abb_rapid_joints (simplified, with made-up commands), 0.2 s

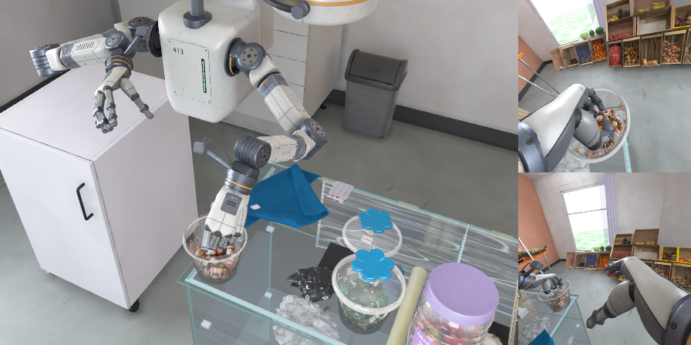R joints 85 36 -66 134 -142 76 -67, 425 54 247, 31 71 -63, 94 -12 32, 96, tips 15 -12 123, 21 106 124, 4 106 125, -13 107 122, -28 104 102. L joints 46 54 -21 88 59 -76 36, 549 319 86, 10 -34 -94, -96 -29 0, 10, tips 17 -29 106, 17 -64 108, 7 -44 72, -10 -41 63, -21 -40 57. Torso joints 602. Camera 1173 754 910, -69 -34 -64, -45 89 1
T_ROB_R: MoveAbsJ [85.5,35.7,-65.6,133.7,-142.4,76.1,-66.7], v10, fine, tool0;
T_ROB_R: g_MoveTo 96.0;
T_ROB_R: Set_thumb [14.9,-12.0,123.1];
T_ROB_R: Set_index [21.1,105.6,124.2];
T_ROB_R: Set_middle [3.9,106.3,125.3];
T_ROB_R: Set_ring [-12.6,106.7,121.6];
T_ROB_R: Set_little [-28.2,104.3,102.2];
T_ROB_L: MoveAbsJ [46.5,54.3,-21.5,88.2,59.3,-75.7,35.8], v10, fine, tool0;
T_ROB_L: g_MoveTo 9.7;
T_ROB_L: Set_thumb [17.3,-29.4,106.4];
T_ROB_L: Set_index [17.5,-64.4,108.2];
T_ROB_L: Set_middle [6.7,-43.8,71.6];
T_ROB_L: Set_ring [-9.7,-41.0,62.6];
T_ROB_L: Set_little [-21.2,-39.6,56.6];
Set_torso [601.8];

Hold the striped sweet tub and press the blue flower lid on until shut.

T_ROB_R: MoveAbsJ [84.9,34.7,-66.0,132.4,-143.1,75.2,-66.6], v40, fine, tool0;
T_ROB_L: MoveAbsJ [48.7,54.3,-21.5,87.9,59.7,-77.8,35.8], v80, fine, tool0;
T_ROB_L: g_MoveTo 11.8;
T_ROB_L: Set_thumb [16.8,-26.5,106.4];
T_ROB_L: Set_index [16.8,-67.0,107.7];
T_ROB_L: Set_middle [6.2,-43.9,72.9];
T_ROB_L: Set_ring [-9.7,-41.0,64.6];
T_ROB_L: Set_little [-21.3,-39.7,58.0];
